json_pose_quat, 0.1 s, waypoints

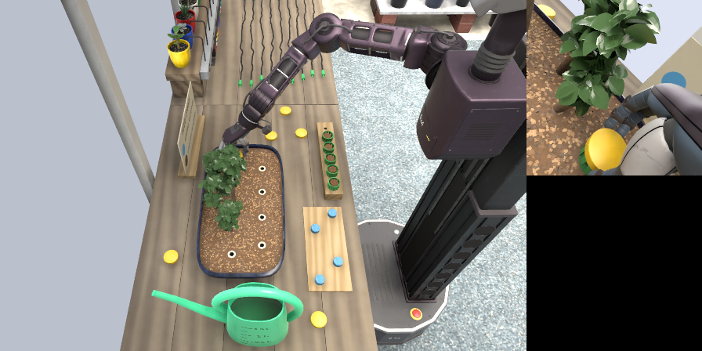R 619 -116 92, -4 13 -99, 97 26 0, 41, tips 12 12 104, 20 64 105, 5 66 105, -9 36 47, -18 35 43. Base. Camera 533 683 1060, 0 -60 -80, -100 1 -1
{"arm": {"position": [0.619, -0.116, 0.092], "rotation": [0.056, -0.607, -0.792, -0.042], "gripper": 0.041, "thumb": [0.012, 0.012, 0.104], "index": [0.020, 0.064, 0.105], "middle": [0.005, 0.066, 0.105], "ring": [-0.009, 0.036, 0.047], "little": [-0.018, 0.035, 0.043]}, "base": [0.000, 0.000, 0.000]}

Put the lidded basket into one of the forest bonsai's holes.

{"arm": {"rotation": [0.056, -0.603, -0.795, -0.045], "gripper": 0.048, "thumb": [0.012, 0.008, 0.105], "index": [0.021, 0.070, 0.105], "middle": [0.005, 0.070, 0.105], "ring": [-0.009, 0.036, 0.050], "little": [-0.018, 0.034, 0.046]}}
